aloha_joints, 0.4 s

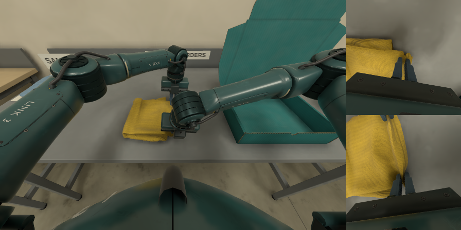R joints 98 22 -101 124 -114 79 107, 389 -10 18, 41 11 -91, 1 -99 -11, 10. L joints 94 -1 -99 50 -81 90 -129, 556 -2 18, -3 6 -100, 0 -100 -6, 8. Torso joints 290. Base. Head 0 45. Camera 110 0 380, 71 0 -71, 0 -100 0
[1.647, -0.017, -1.736, 0.881, -1.421, 1.563, -2.251, 0.08, 1.710, 0.378, -1.765, 2.163, -1.985, 1.376, 1.871, 0.09, 0.290, 0.000, 0.000, 0.000, -0.001, 0.787]

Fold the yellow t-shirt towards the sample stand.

[1.654, -0.014, -1.733, 0.884, -1.418, 1.571, -2.252, 0.07, 1.718, 0.380, -1.753, 2.160, -1.961, 1.380, 1.860, 0.04, 0.290, 0.000, 0.000, 0.000, -0.001, 0.787]
